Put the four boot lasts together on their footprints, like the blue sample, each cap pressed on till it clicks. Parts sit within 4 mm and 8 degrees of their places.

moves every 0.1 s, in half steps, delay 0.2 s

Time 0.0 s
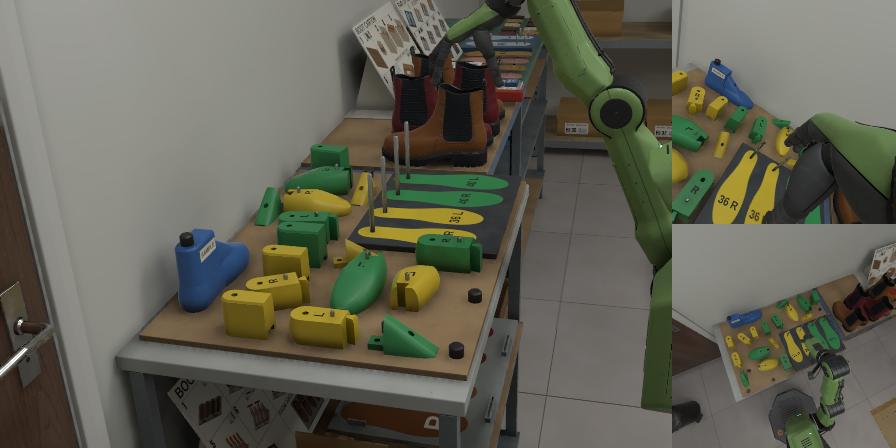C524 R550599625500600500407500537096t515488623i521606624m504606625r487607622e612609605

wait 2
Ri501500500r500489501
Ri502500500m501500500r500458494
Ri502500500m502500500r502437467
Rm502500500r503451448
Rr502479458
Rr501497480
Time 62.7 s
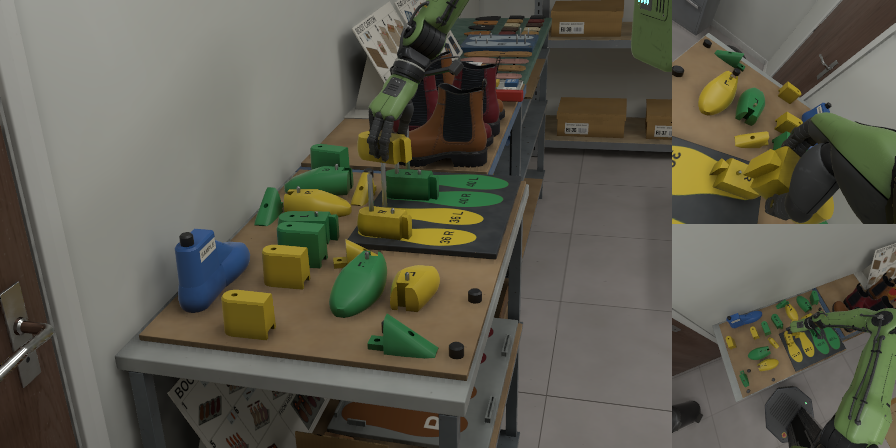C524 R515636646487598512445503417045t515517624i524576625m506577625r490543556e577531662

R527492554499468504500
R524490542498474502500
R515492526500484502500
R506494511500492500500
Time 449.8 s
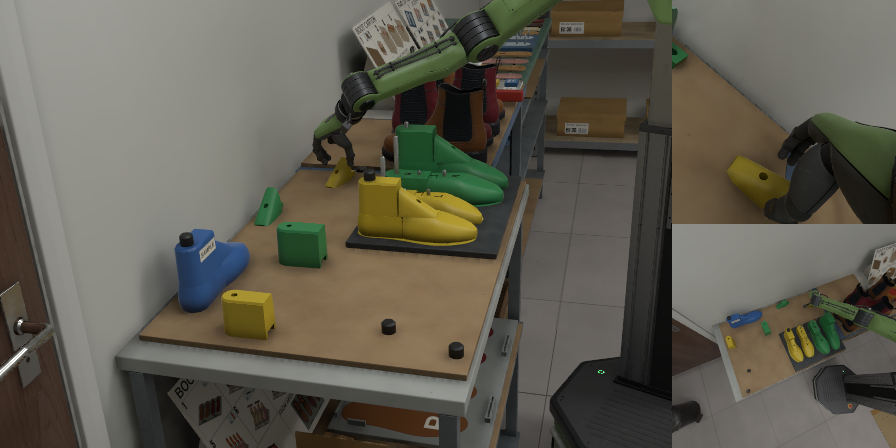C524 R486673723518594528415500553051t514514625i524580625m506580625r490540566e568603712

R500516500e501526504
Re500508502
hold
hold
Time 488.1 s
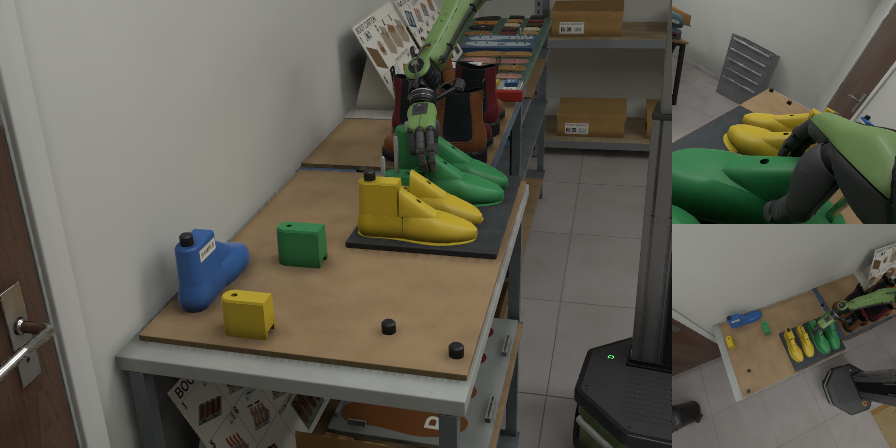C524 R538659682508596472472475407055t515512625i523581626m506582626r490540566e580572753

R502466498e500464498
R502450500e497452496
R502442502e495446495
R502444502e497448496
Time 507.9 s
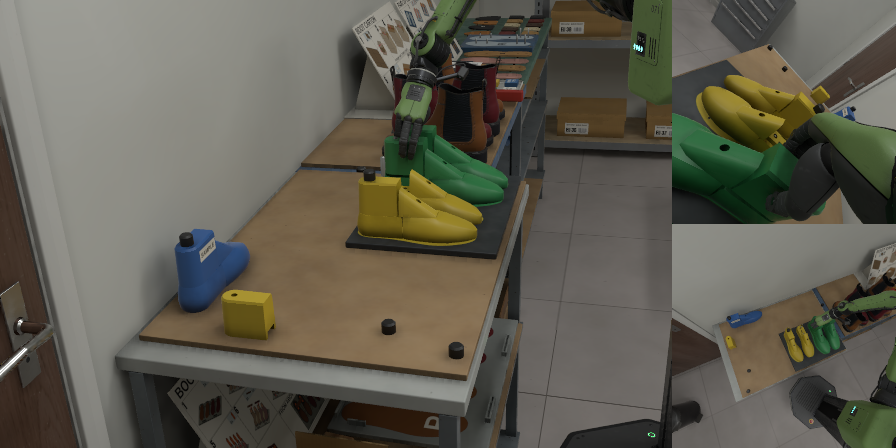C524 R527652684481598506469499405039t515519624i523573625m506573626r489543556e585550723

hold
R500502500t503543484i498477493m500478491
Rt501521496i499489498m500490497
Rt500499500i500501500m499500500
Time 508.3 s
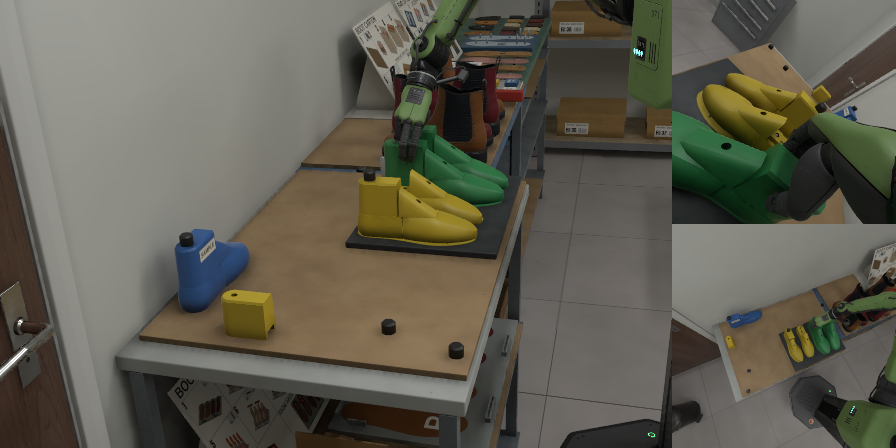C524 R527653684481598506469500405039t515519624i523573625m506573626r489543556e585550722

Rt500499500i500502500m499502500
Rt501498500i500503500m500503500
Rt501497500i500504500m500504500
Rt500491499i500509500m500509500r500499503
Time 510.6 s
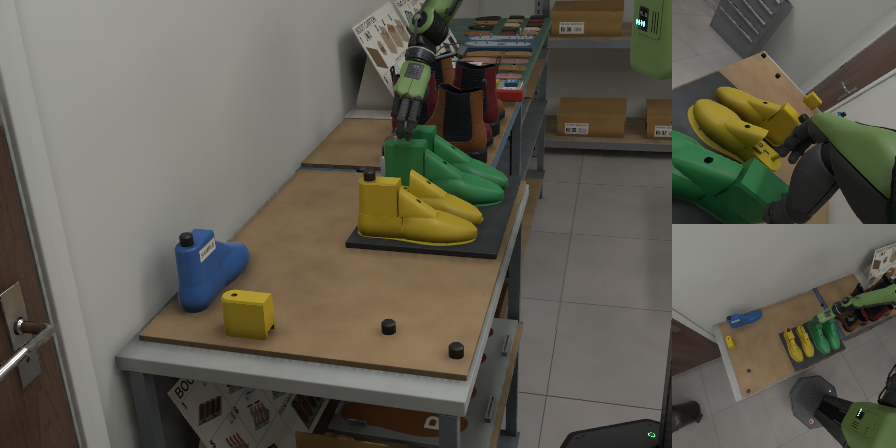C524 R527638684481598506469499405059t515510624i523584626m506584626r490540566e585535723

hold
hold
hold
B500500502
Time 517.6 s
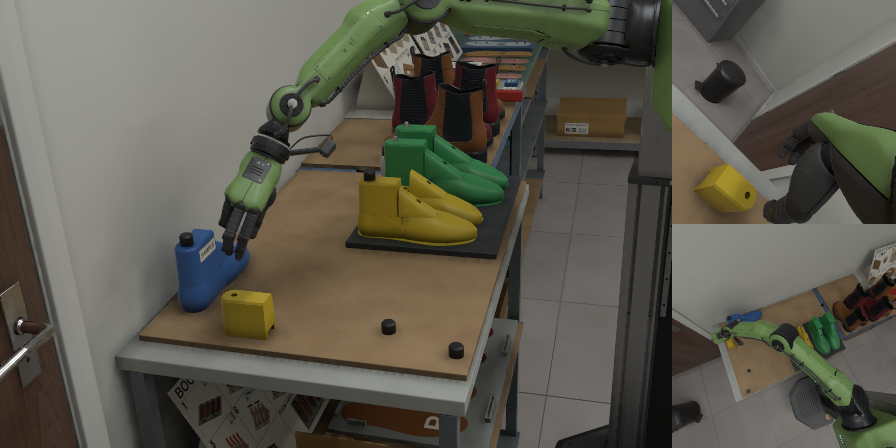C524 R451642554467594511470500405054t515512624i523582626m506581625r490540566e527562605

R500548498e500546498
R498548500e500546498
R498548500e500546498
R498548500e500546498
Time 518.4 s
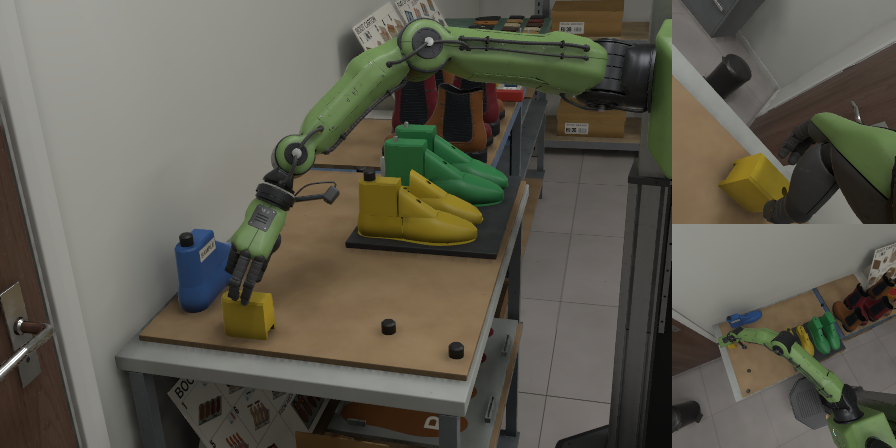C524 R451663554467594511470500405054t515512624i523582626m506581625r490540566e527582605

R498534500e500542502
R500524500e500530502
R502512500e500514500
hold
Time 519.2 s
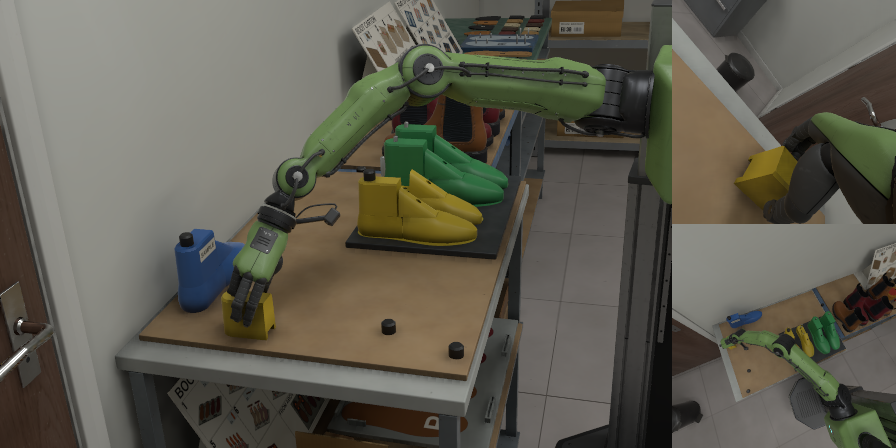C524 R451670554467594510470500404052t515513624i523581626m506580625r490540566e527591606

Rt500504500i500495500m500495500
Rt500504500i500495500m501495500
Rt500504500i500495500m501495500
Rt500504500i500494500m500495500
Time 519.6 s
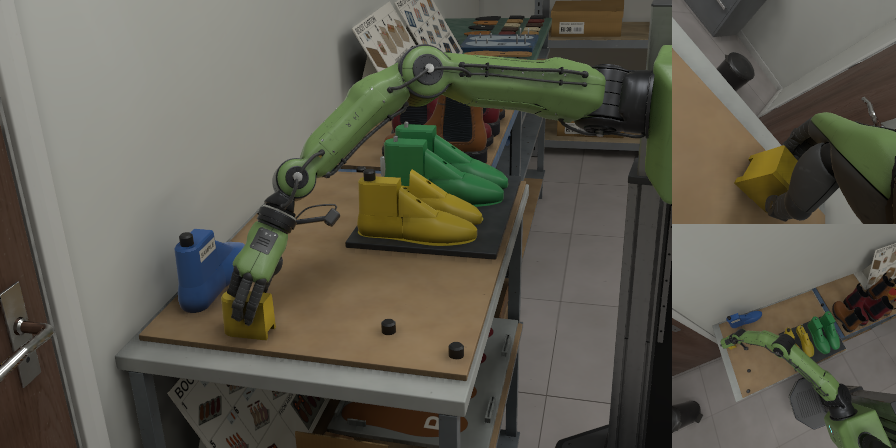C524 R451670554467594510470500405040t515519624i523574626m506574626r490540566e527591606

Rt500509499i500496499m500496499r500500499
Rt502527493i499488497m499488496r500500497
Rt505543483i498480494m499481492
Rt506545480i497478493m499479491r500500497
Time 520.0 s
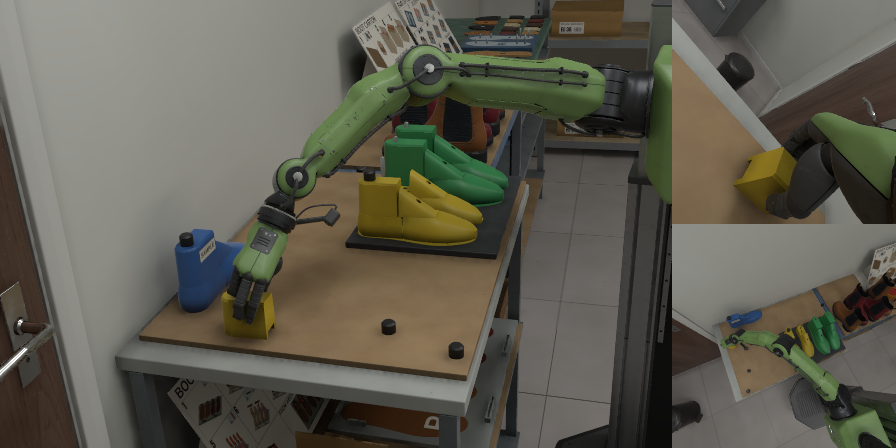C524 R451670554467594510470500405036t515520625i524571625m506572626r490540565e527591606

Rt506546480i497475492m499476490r500500497
Rr500500497
Rr500500497
Rt505545479r500501497
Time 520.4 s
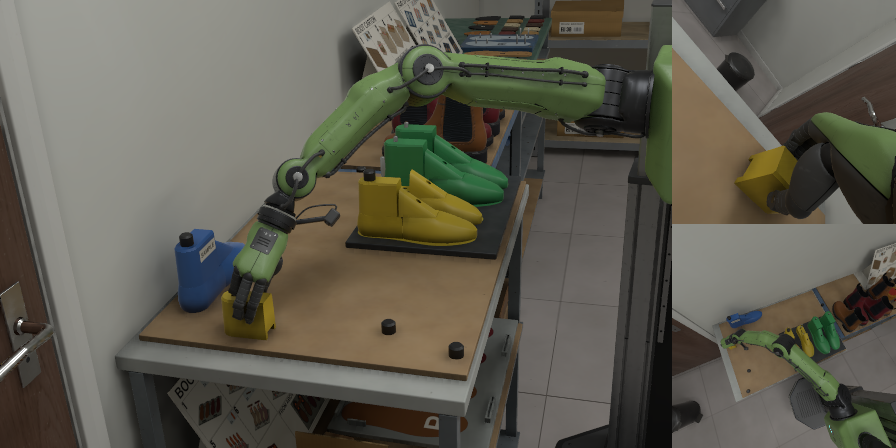C524 R451670554467594510470500405034t515522624i523571625m506571625r490540561e527591606

R500498500
R500490500r500501498e500490500
R500476500e500476500
R502460500500500500500i498474491r500501498e500462500
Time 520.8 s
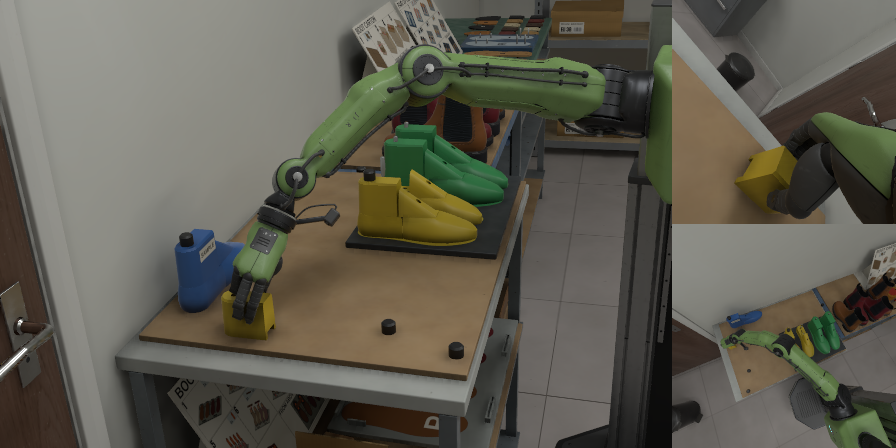C524 R451670554467594510470500404034t515522624i523572626m506571625r490541558e527590605

R502450500e500454500
R502440500e500450502
R502440500e501450504
R502444502e500452502
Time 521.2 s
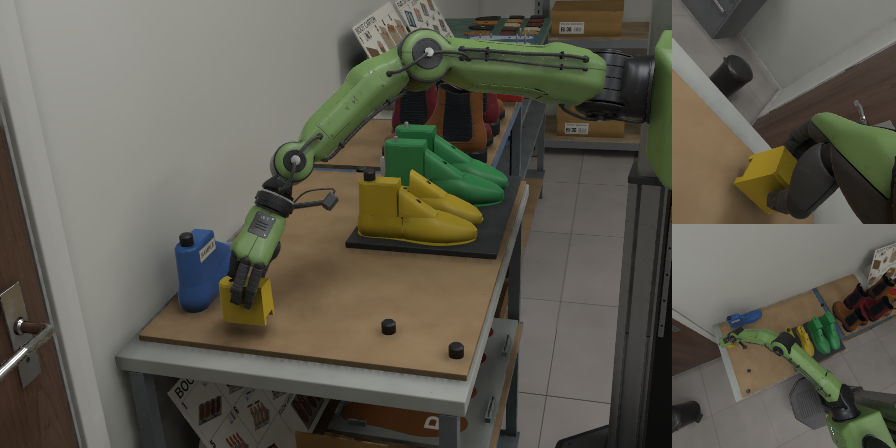C524 R451660554467594510471500404034t515522624i524571625m506572625r490542556e527581606

R502452502e500454500
R502454502e500456500
R502450500e500454500
R502450500e500454500
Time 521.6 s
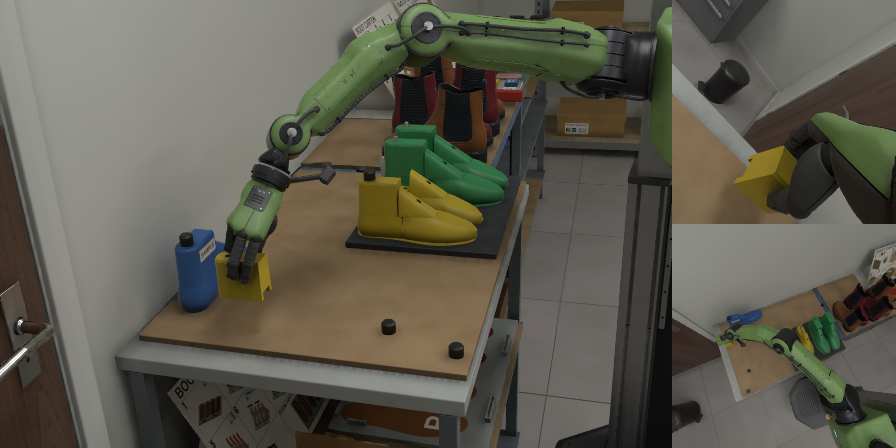C524 R451650554468594510471500404034t515522624i524571625m506572625r490542556e527571606

R504450499e500454500
R504452501e500454500
R502450502e500454500
R502452502e500454500
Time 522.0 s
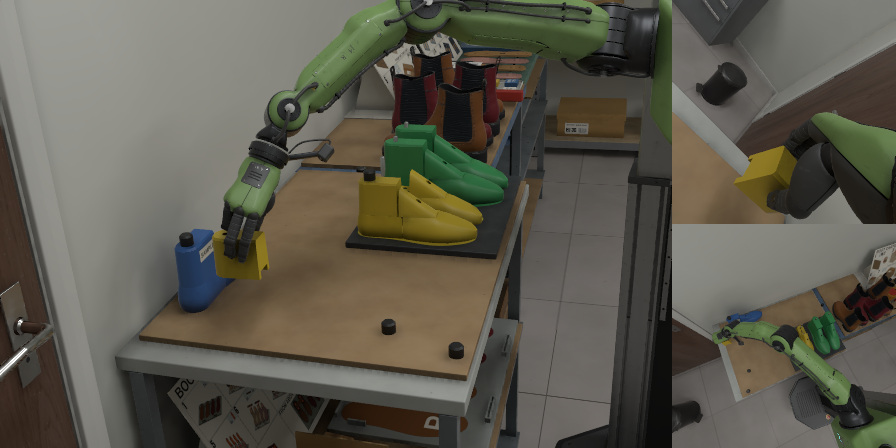C524 R451640554468594510471500404034t515522624i524571625m506572625r490542556e527561606

R502452500e500454500
R502456500e500456498
R502464500e500460498
R502478500e500474498
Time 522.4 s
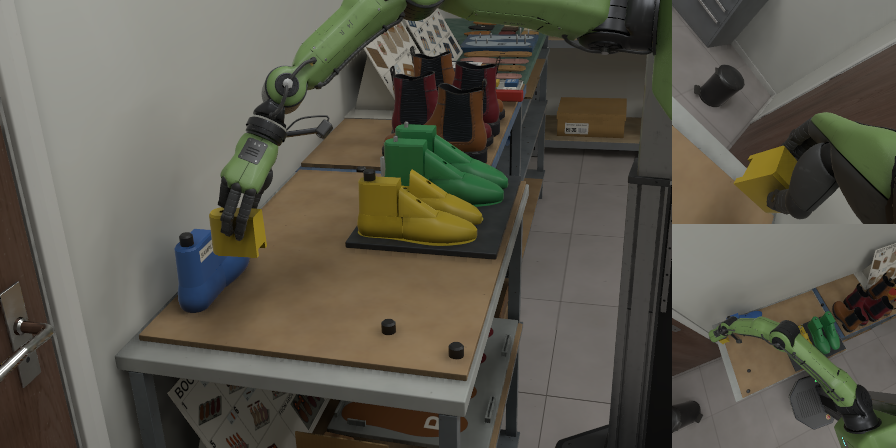C524 R451630554467594510471500404034t515522624i524571625m506572625r490542556e527551606

R502492500
hold
hold
hold
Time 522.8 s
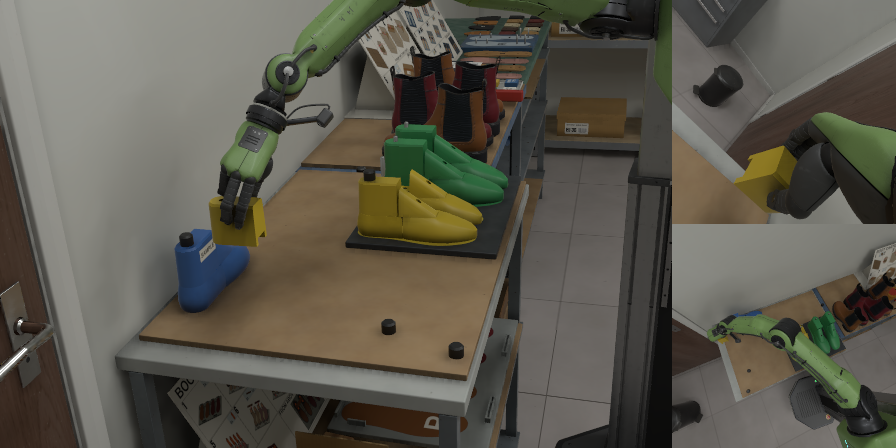C524 R451628554467594510470500404034t515522624i524571625m506572625r490542556e527548606

hold
B499500499
B492500495
B481500487
B469501478
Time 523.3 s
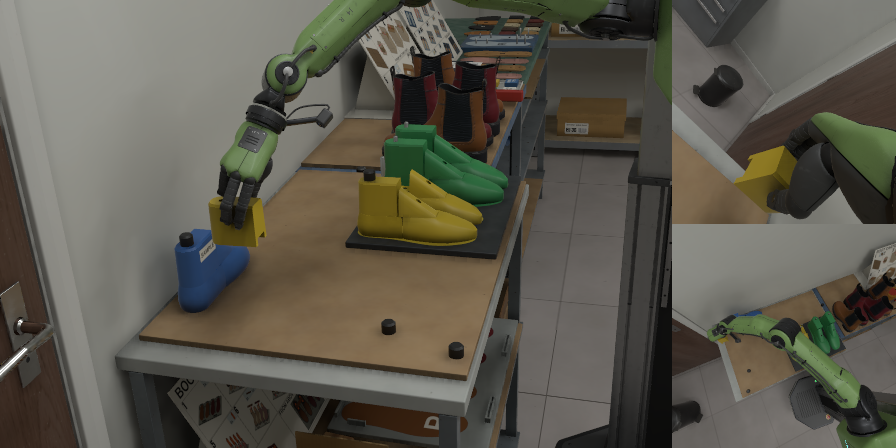C524 R451628554467594510470500405034t515522624i524571625m506572625r490542556e528548607

R505492513 B459501470
B449502464
R503494506 B441502459
B436503455
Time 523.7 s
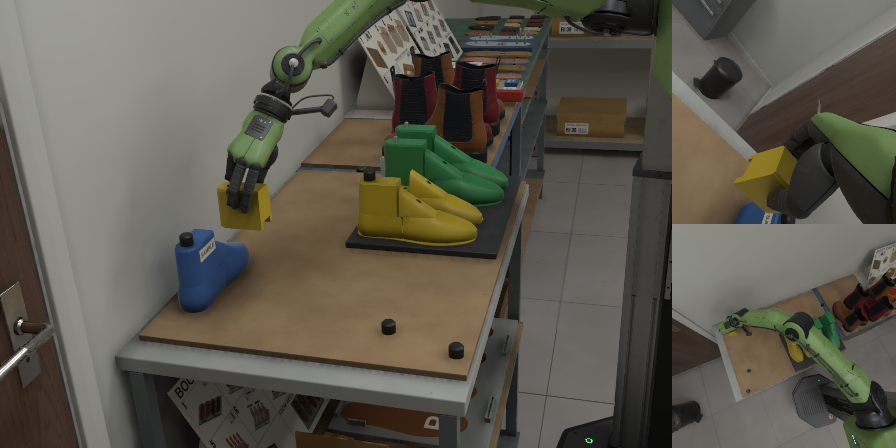C524 R453628581468594513464500407034t515522624i524571625m506572625r490542556e535548632

B433503453
B432503453
R502496500 B433503454
B437503456
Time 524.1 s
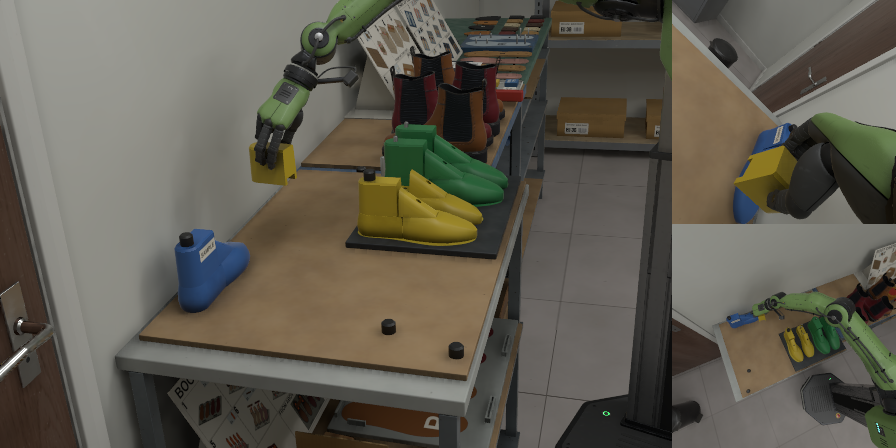C524 R463628633470594517452500412034t515522624i524571625m506572625r490542556e551548673

B443502460
B451502467
B460501472
B470501479
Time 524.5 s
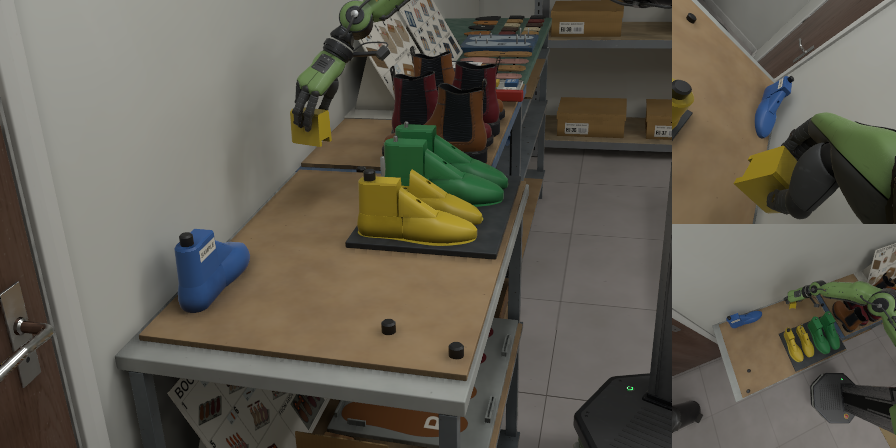C524 R480627680472594520441500419034t515522624i524571625m506572625r490542556e570548707

R497500493 B482501488
R496500491
R496502491
hold
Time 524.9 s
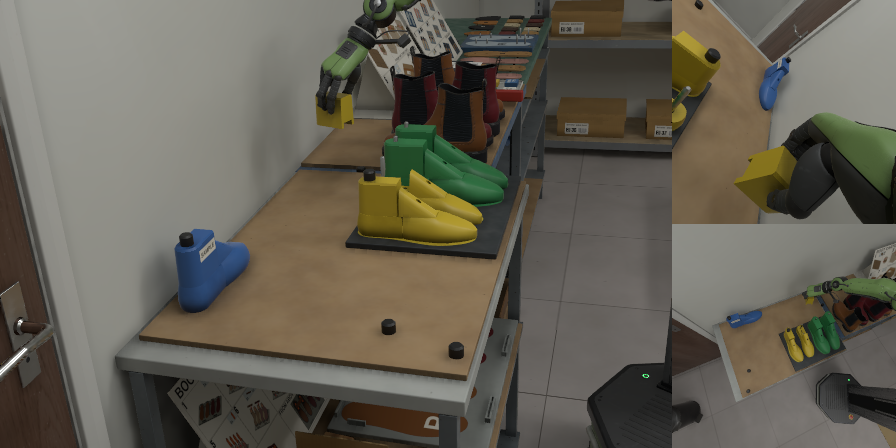C524 R489627699473594521437499422034t515522624i524571625m506571625r490542556e578548718

hold
hold
hold
hold
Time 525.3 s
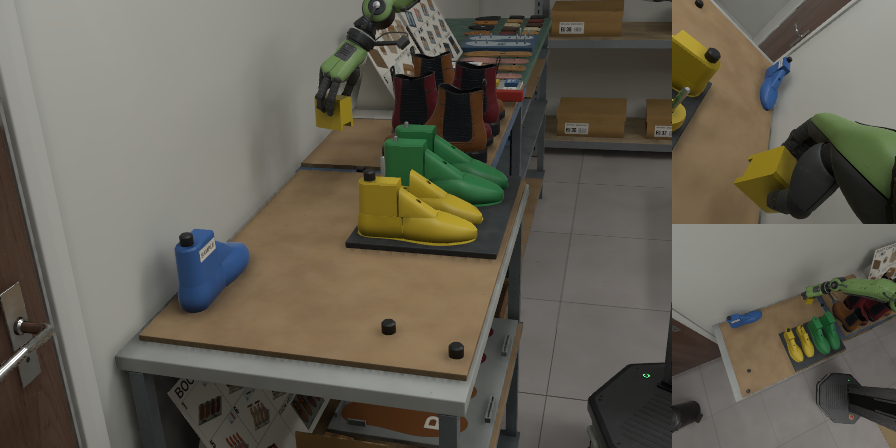C524 R488628697473594522437500422034t515522624i524571625m506572625r490542556e578548717

hold
hold
hold
R517502474500492500500
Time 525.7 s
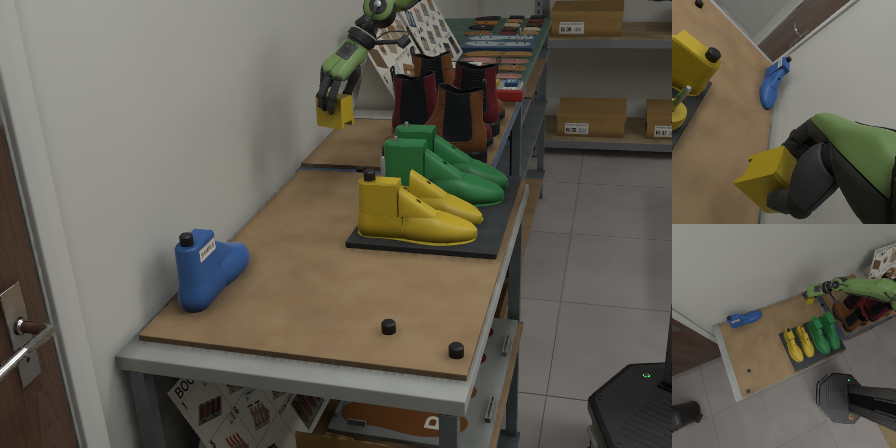C524 R488628698473594522437500422034t515522624i524571625m506572625r490542556e578548717

R534506443500484500500
R547508419500478500500
R558506411500476500500
R568502411500474500500
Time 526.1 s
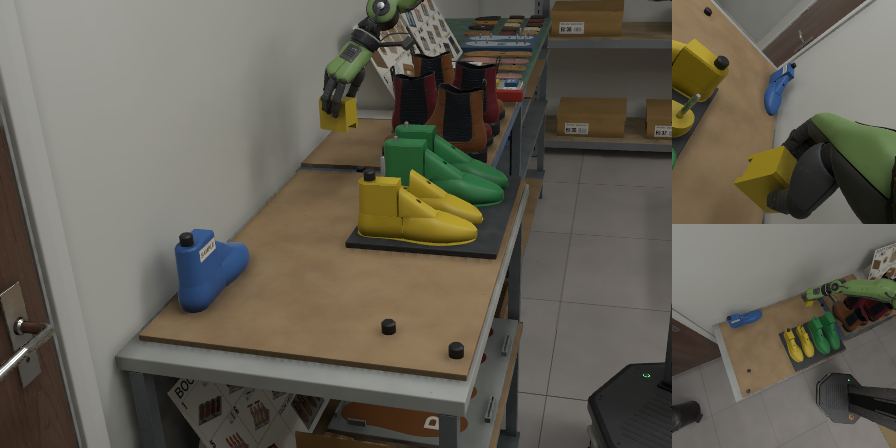C524 R492629691472594520443500418034t515522624i524571625m506572625r490542556e579545717

R573498414500474502500
R576494420500472502500
R577492426498474502500
R564494443498480500500
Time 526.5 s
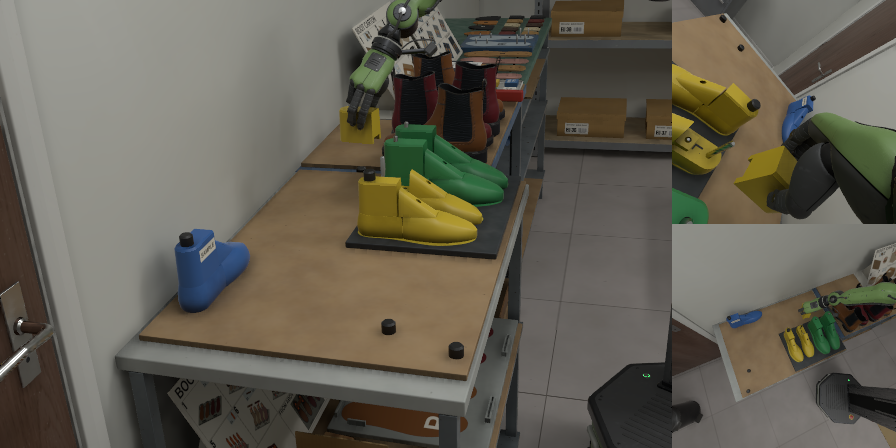C524 R506630672468594515459500409034t515522624i524571625m506572625r490542556e580538715

R544494465500486500500
R521494484500492500500
hold
hold
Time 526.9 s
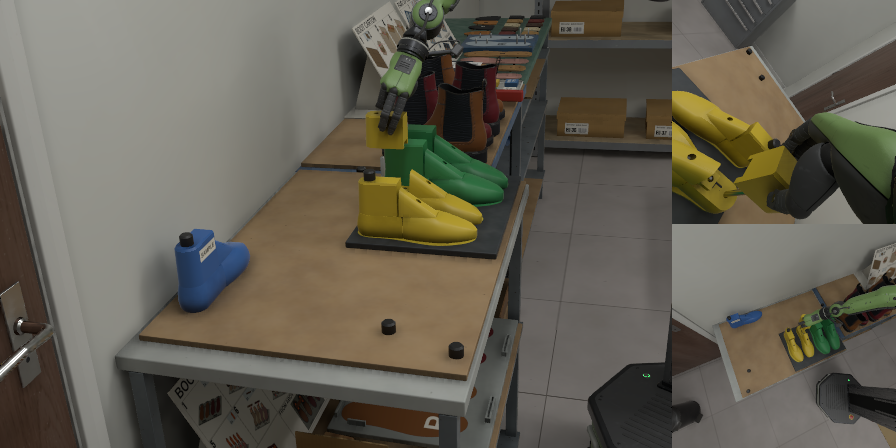C524 R517629661465593510472500404034t515522624i524571625m506572625r490542556e581535715

hold
hold
R502502500
R502504502
hold
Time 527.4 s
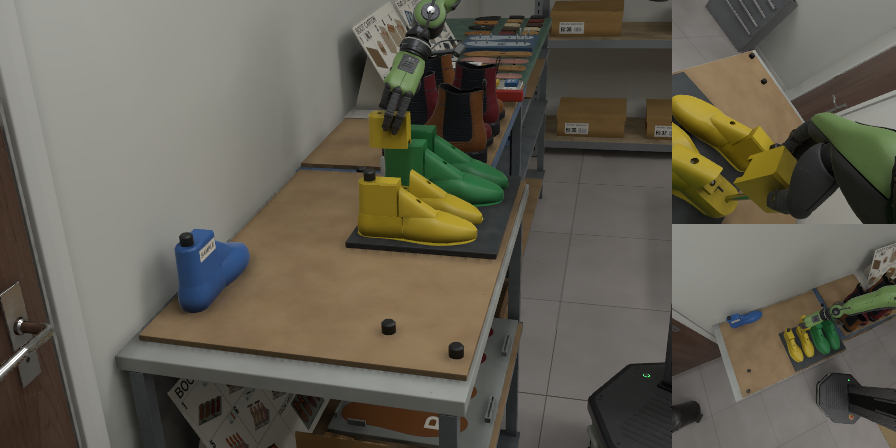C524 R518629661466593509472499404034t515522624i524571625m506572625r490542556e582535715

R500502500500502500500
hold
hold
hold
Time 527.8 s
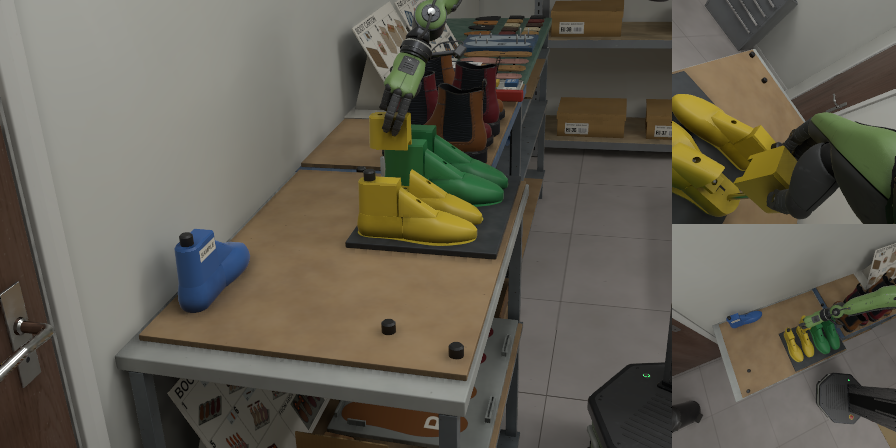C524 R518629662466593510471500404034t515522624i524571625m506572625r490542556e581535715

R500508500e500510500
R500524500e500526500
R500538498e500538498
R500540498e500542498
R500530498e500532500
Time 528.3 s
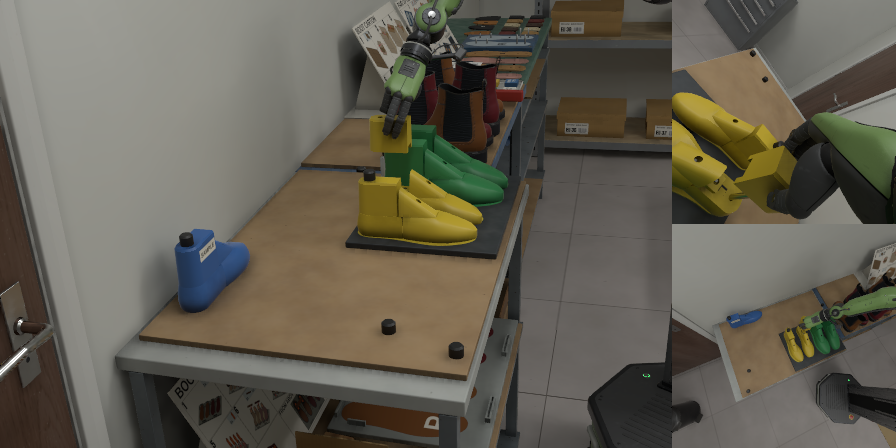C524 R518633662466593510471500404034t515522624i524571625m506572625r490542556e581540715

Re500516500
R500500500
hold
Rt506545479i496473491r500501500
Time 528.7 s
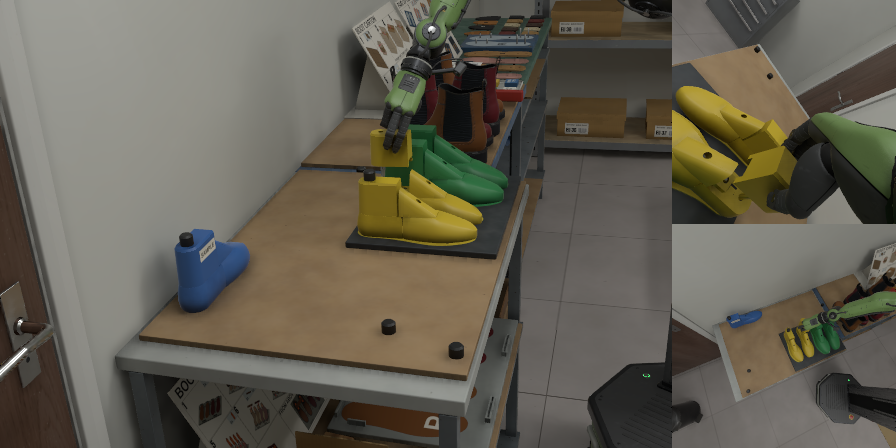C524 R518638661466593510471500404034t515522624i524571625m506572625r490542556e581544715

hold
hold
hold
R498500500
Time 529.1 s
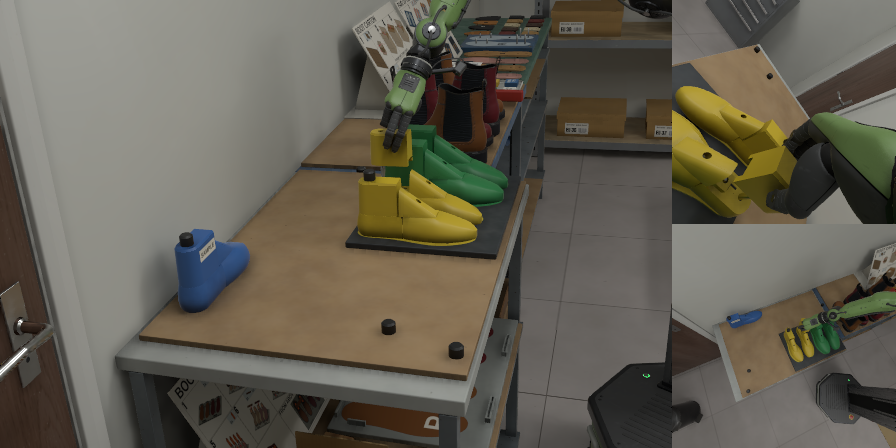C524 R518638661466593510471500404034t517522624i523571625m506571625r490543556e581544715

hold
hold
hold
hold
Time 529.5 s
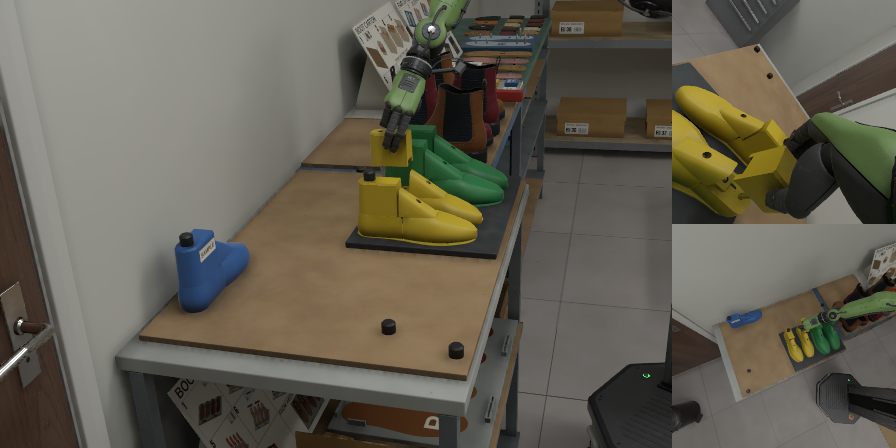C524 R518638661466593510471500404034t517522624i523572626m506571625r490543556e581544715

Rt503545479i498473491
R500510500e500510498
R500526500e500528498
R498544498e499540496
R498552498e498546492
R498554500e498548492
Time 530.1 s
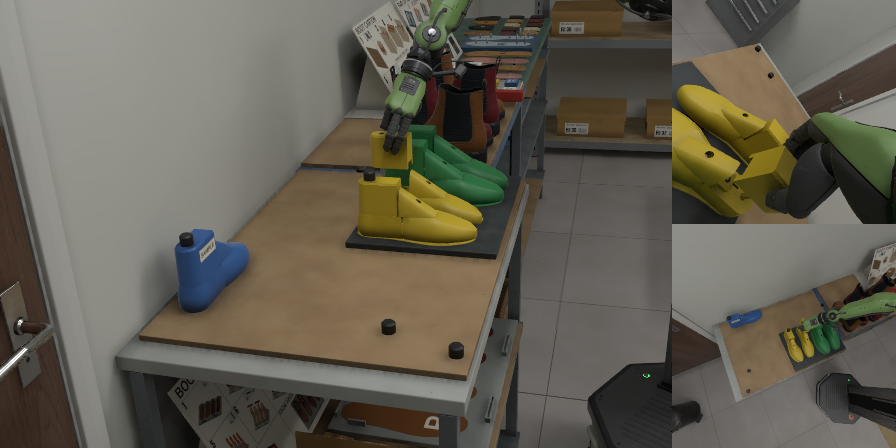C524 R518642662466593510471500404034t517522624i523571626m506571625r490543556e581549715

R498546500t503545479e500546498
R498534500e500538502
hold
hold
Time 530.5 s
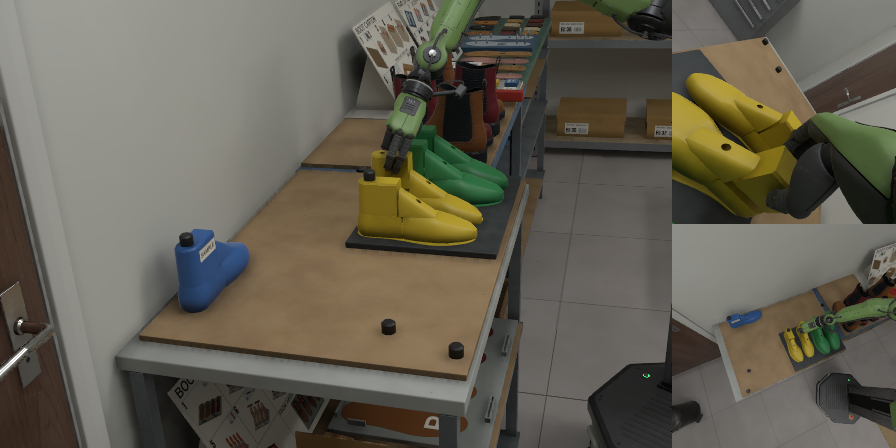C524 R518652661466593510471500404034t516522624i523571626m506571625r490543556e581559715

hold
hold
hold
R499506504502494502500
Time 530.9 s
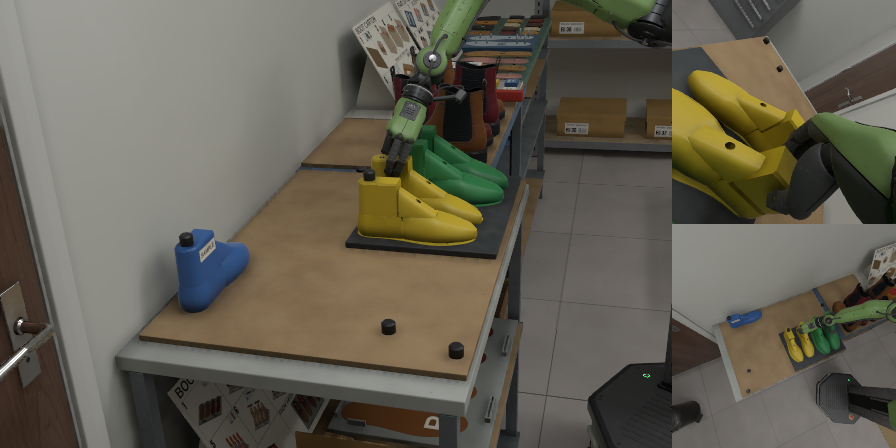C524 R518652661466593510471500404034t516522624i523571625m506571625r490543556e581559714

R499506504504492501500
R499504504504494499500
hold
hold
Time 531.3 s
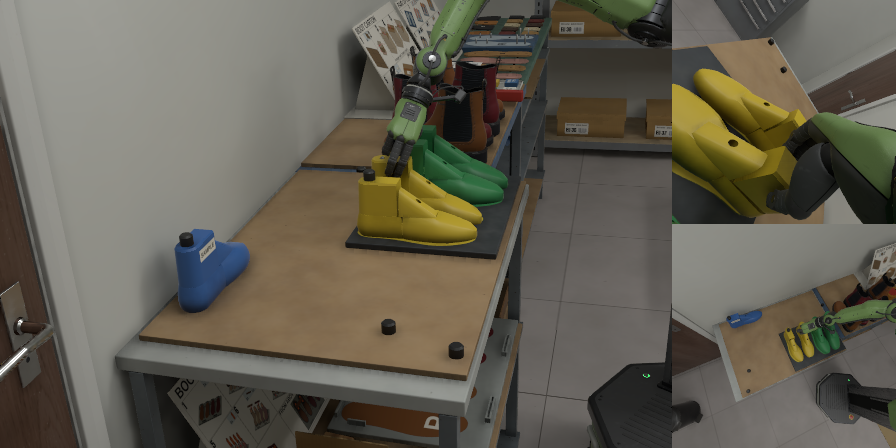C524 R518653661465593511475502403034t516522624i523571625m506571625r490543556e581559714

R498498502500500502500t502546479i497474491m500477490
hold
hold
R498498500498504500500
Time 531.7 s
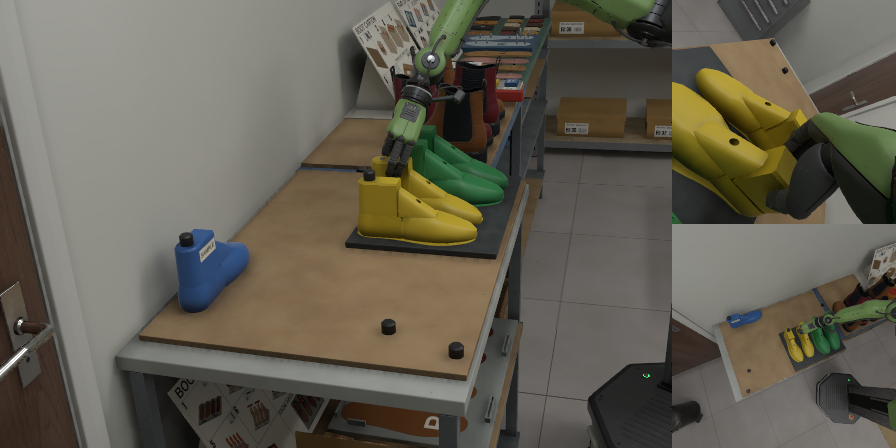C524 R518653662465593510475502403034t516522624i523571625m507571625r490543556e581559715

R498498498496508501500
hold
hold
R498498498500502500500
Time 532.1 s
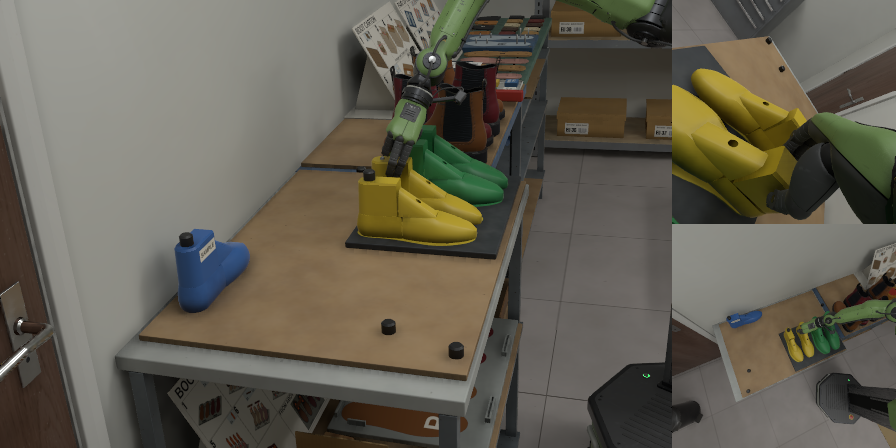C524 R518653662465593510472500404034t515522624i523571625m508571625r490543556e581559715

R498504498e500506498
R498510500e500512500
R498510500e500514500
hold
